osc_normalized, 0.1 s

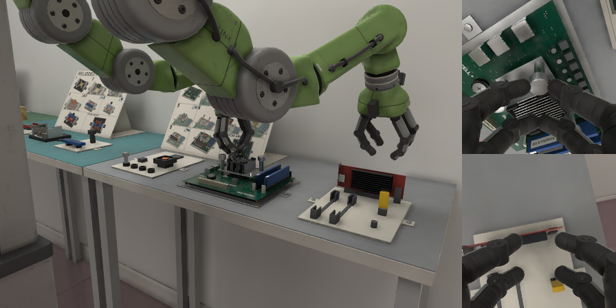R 569 -337 1020, 42 -7 -90, -17 -99 0, 30, tips 18 -23 147, 18 23 147, -18 23 147, -18 -23 147. L 556 47 961, -13 -22 -97, 86 -51 0, 15, tips 19 15 147, 18 -16 146, -18 -7 143, -18 7 143. Base. Camera -232 -488 1192, 79 56 -25, 58 -82 1

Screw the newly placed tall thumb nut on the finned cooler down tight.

[0.000, 0.000, 0.000, 0.000, 0.000, 0.000, 0.53, 0.000, 0.000, 0.000, 0.000, 0.000, 0.000, 0.000, 0.000, 0.000, 0.000, 0.000, 0.000, -0.014, 0.016, 0.000, 0.000, 0.002, -0.359, 1.00, 0.000, 0.000, 0.000, 0.000, 0.000, 0.000, 0.000, -0.006, 0.007, 0.000, 0.006, 0.007, 0.000, 0.000, 0.000]
